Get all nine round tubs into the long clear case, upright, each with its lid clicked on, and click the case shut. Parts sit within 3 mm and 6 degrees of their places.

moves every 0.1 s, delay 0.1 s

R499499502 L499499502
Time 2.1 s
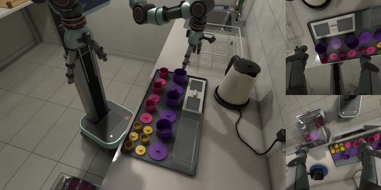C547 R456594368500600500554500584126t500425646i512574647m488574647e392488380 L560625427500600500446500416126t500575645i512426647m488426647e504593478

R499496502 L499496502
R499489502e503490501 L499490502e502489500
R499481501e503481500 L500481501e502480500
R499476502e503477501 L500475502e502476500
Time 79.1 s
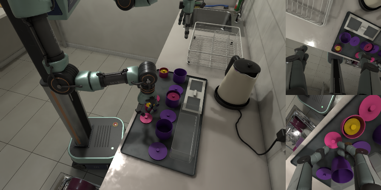C547 R508666376500600500584500554020t500481646i512517647m488518647e428612375 L556610472500600500501500400126t500575645i512426647m488426647e482577483

R499502500
R499506500
R499511500
R499515501
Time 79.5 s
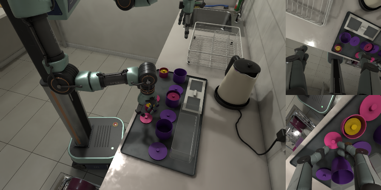C547 R508668376500600500584500554020t500481646i512517647m488518647e428612375 L556610471500600500501500400126t500575645i512426647m488426647e482577483

R499515501
R499512500
R499508500
R499504501
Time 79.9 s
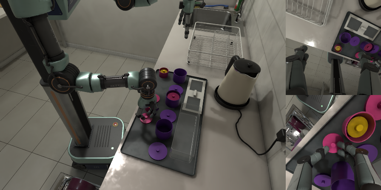C547 R508674376500600500584500554020t500481646i512517647m488518647e428613376 L556610472500600500501500400126t500575645i512426647m488426647e482577483

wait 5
R499499501
hold
hold
Rt500505500i500495500m500496500
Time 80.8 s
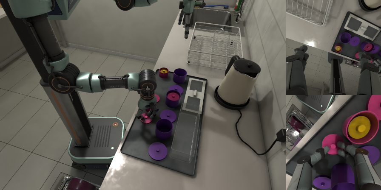C547 R508675376500600500584500554020t500481646i512517647m488518647e428613376 L556610471500600500501500400126t500575645i512426647m488426647e482577483

R499499501i500494500m500495500
Rt500506500i500494500m500495500
Rt500506500i500494500m500495500
Rt500506500i500494500m500495500
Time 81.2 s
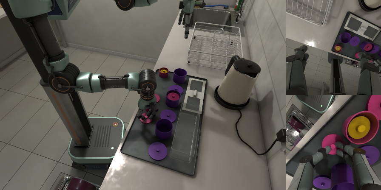C547 R508675376500600500584500554010t500486646i512512647m488513647e428613376 L556610471500600500501500400126t500575645i512426647m488426647e482577483

Rt500500499i500498499m500495500
Rm500495500
Rm500495500
Rt500503499i500497499m500499499
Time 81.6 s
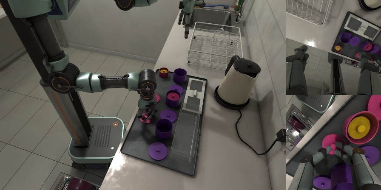C547 R508675376500600500584500554007t500485645i512511647m488508647e428613376 L556610471500600500501500400126t500575645i512426647m488426647e482577483

Rt500507498i500495498m500498498
Rt500509497i500493498m500497498
R499495501
R499490501t500506498
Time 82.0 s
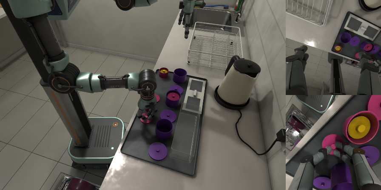C547 R508675377500600500584500554003t500488645i512512647m488505645e428613376 L556610471500600500501500400126t500575645i512426647m488426647e482577483

R499482501i500491497
R500475502
R501472507
R503473514
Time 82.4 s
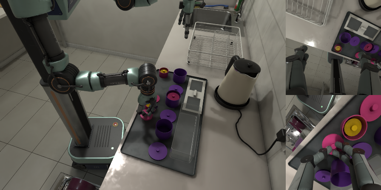C547 R508665378500600500584499554003t500488645i512512647m488504645e428613376 L556610471500600500501500400126t500575645i512426647m488426647e482577483

R506481523
R509489528
R508495527
R506499524
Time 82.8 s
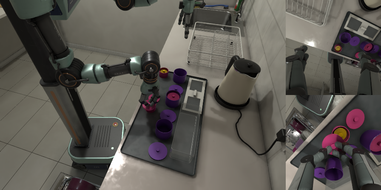C547 R512660388500600500584500554003t500488645i512512647m488504645e432613387 L556610472500600500501500400126t500575645i512426647m488426647e482577483

R504501516
R501501509
R500500504500500500500
hold
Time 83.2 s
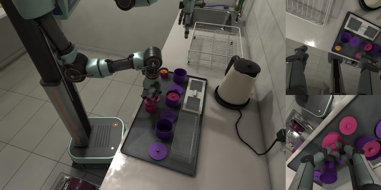C547 R513661393500600500584500554003t500488645i512512647m488504645e434613393 L556610472500600500501500400126t500575645i512426647m488426647e482577483

hold
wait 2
R499504499
R499509498
R498511499
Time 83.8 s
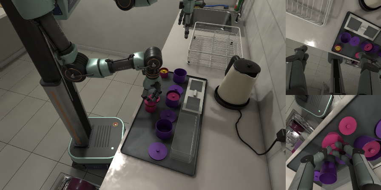C547 R513662393500600500584500554003t500488645i512512647m488504645e434613392 L556610472500600500501500400126t500575645i512426647m488426647e482577483

R498512500
R499513501
R499512501
R498512500
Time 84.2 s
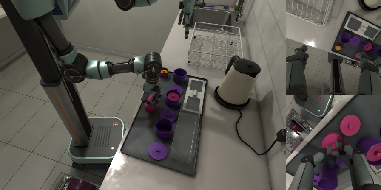C547 R513666393500600500584500554003t500488645i512511647m488504645e433613392 L556610472500600500501500400126t500575645i512426647m488426647e482577483

R498514500
hold
hold
R498509500
